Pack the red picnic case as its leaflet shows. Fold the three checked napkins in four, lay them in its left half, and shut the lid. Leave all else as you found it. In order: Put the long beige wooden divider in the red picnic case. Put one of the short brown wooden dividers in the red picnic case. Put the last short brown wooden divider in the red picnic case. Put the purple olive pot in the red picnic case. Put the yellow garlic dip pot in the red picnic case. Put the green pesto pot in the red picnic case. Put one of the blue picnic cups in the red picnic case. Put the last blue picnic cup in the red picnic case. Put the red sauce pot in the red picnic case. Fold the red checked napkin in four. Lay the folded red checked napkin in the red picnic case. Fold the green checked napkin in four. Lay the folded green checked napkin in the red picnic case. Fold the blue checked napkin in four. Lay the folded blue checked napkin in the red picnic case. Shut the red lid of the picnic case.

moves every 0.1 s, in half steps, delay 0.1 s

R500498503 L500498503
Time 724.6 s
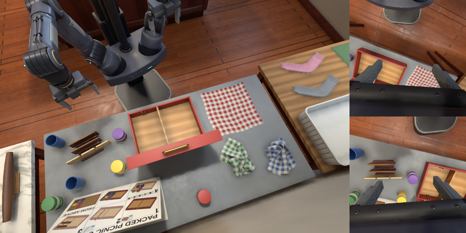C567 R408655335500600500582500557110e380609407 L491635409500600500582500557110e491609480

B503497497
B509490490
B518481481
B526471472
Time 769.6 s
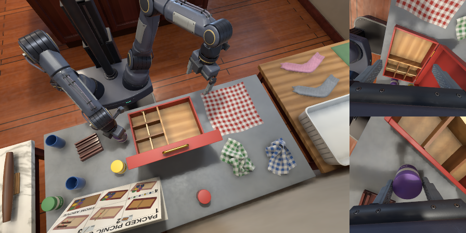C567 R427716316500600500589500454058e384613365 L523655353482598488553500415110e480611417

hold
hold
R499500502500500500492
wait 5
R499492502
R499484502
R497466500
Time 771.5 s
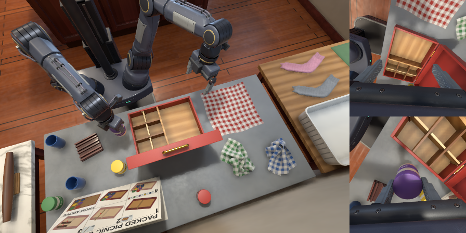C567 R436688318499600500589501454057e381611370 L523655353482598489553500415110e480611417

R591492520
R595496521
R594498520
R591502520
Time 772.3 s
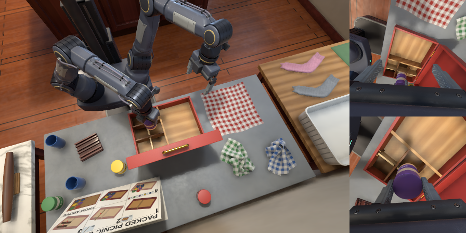C567 R472691325500600500589500453057e406625368 L523655353482598488553500415110e480611417

R509548502
R499550502
R496550502
R497544500
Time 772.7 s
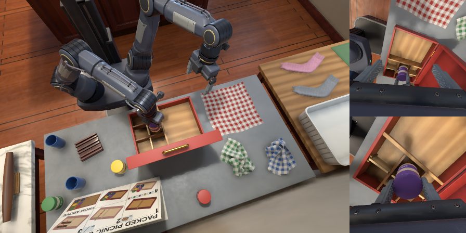C567 R473703326500600500589500454057e409627368 L523655353482598488553500415110e480611417

R497540500
R499534502e513510503
R499528502e512510504
R499518502
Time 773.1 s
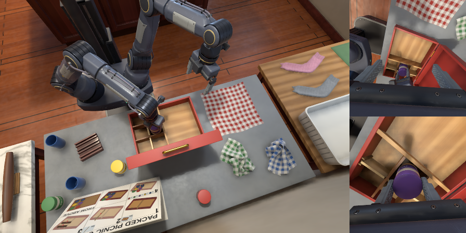C567 R473711325500600500589500453057e411629368 L523655353482598489553500415110e480611417

R497510500
R496506502
R496502502
hold
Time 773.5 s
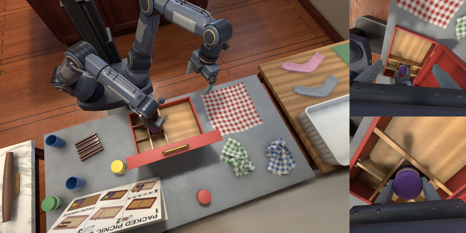C567 R473713325500600500589500453057e412630368 L523655353482598489553500415110e480611417

R499498502
hold
hold
R497498500500500500513
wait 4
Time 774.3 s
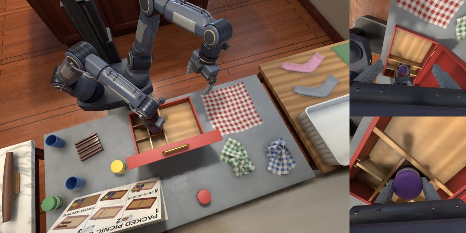C567 R473713325500600500589500454067e412630368 L523655353482598489553500415110e480611417

hold
R499498502
R499492502
R496484502
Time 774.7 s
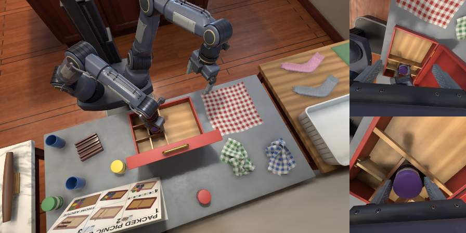C567 R473713325500600500589500454070e412630368 L523655353482598488553500415110e480611417

R496472502
R496460499500500500510
R488452496
R477452490
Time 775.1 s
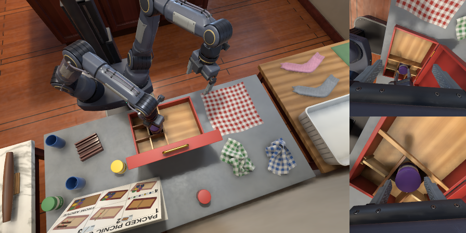C567 R472705325500600500589500454070e409627368 L523655353482598489553500415110e480611417

R459460481
R441470471
R426484462
R417492457
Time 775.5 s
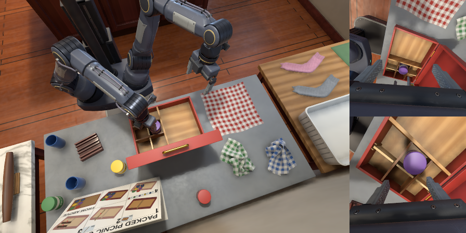C567 R461699319500600500589500453080e401622367 L523655353482598488553500415110e480611417

R413496455
R410498452
R415498453
R417498450
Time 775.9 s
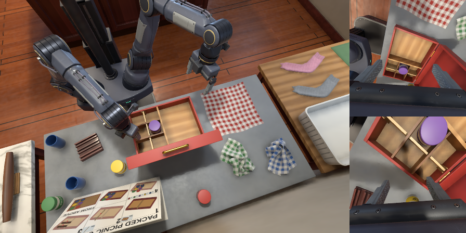C567 R443698308500600500589500454080e391617363 L523655353482598488553500415110e480611417

R432498444
R444498433
R465500422
R482502417e520532449
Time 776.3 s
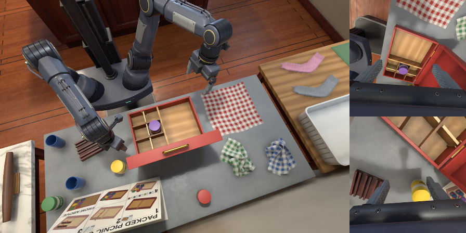C567 R431698294500600500589500454080e387618355 L523655353482598488553500415110e481611417

R492508420e525538446
R497516429e521540448
R499528446500500497500e519536456
R499538466e515528468
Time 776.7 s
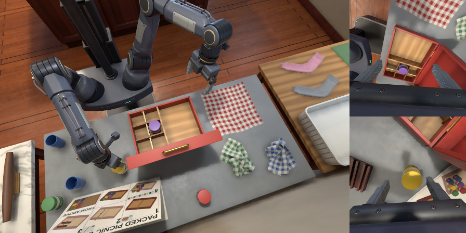C567 R431702278500600500589500454080e392626344 L523655353482598489553500415110e480611417

R500542484
R498544496
R497542500
R499532502
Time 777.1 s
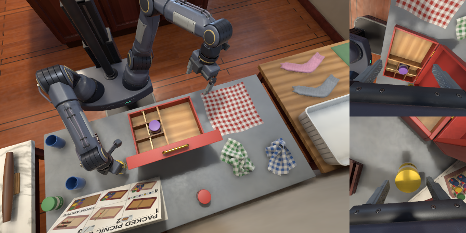C567 R431712276500600500589500454080e394629341 L523655354482598488553500415110e480611417

R499522502
R499514502
hold
hold
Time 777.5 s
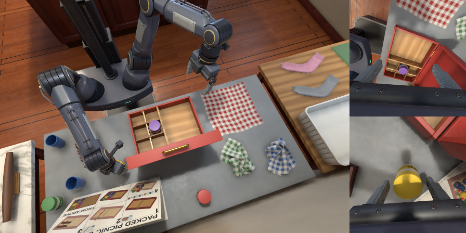C567 R431715276501600500589500454080e394630341 L523655353482598488553500415110e480611417

hold
R496498502500500500471
hold
hold
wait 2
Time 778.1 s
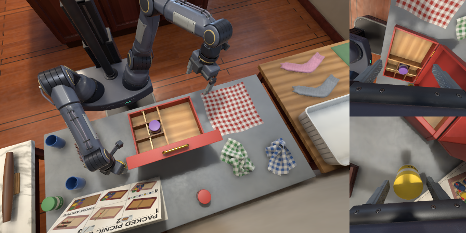C567 R431715276500600500589500454068e394630341 L523655353482598489553500415110e480611417

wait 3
R499498502500500500492
hold
hold
R499492502
R499484502
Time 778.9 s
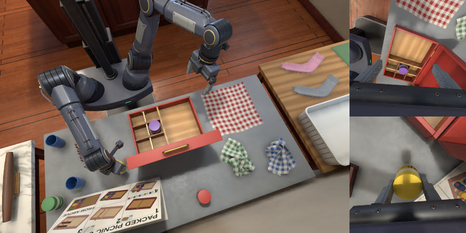C567 R431715276500600500589500454057e394630341 L523655353482598489553500415110e480611417

R497466500
R497450500
R499432502
R498420503
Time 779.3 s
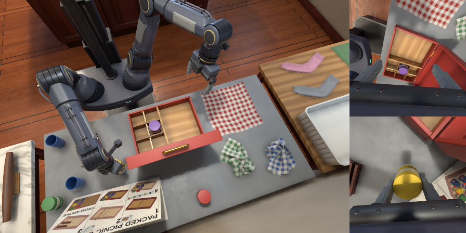C567 R431708276500600500589500454057e392628342 L523655353482598489553500415110e480611417

R499418512
R499426524
R499440543
R500456561
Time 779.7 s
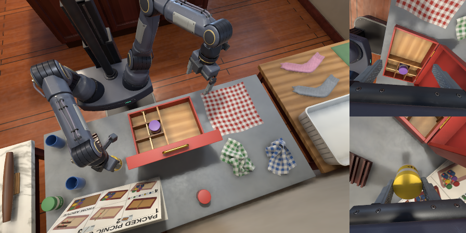C567 R431691279500600500589500454057e389623347 L523655353482598489553500415110e480611417

R504476579
R509490591
R519498592
R533498587
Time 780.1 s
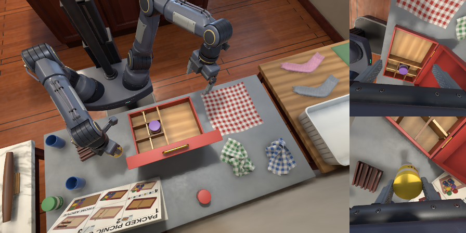C567 R433687297500600500589500453057e385615359 L523655354482598489553500415110e480611417

R549498577
R561498568
R564502558e540510527
R561508548500500500500e541514522
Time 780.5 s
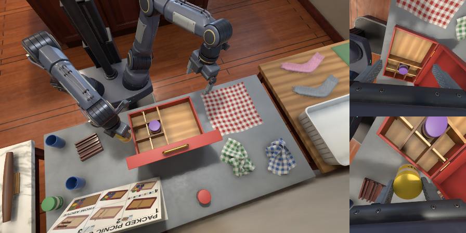C567 R444688312500600500589500454057e389615367 L523655353482598489553500415110e480611417

R550520537
R533530526
R518542516
R505548507
